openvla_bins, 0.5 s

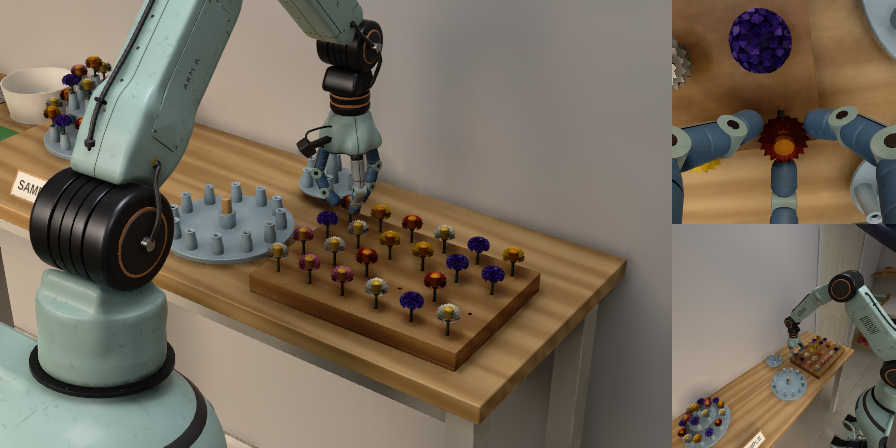R 22 -39 1718, 1 88 48, -24 -46 85, 31, tips 0 -24 146, 20 11 147, -20 12 146. Base. Camera 1713, -1 -88 -48

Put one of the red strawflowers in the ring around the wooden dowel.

128 123 125 128 128 128 23 128 132 127 123 125 127 133 125 126 128 128 128
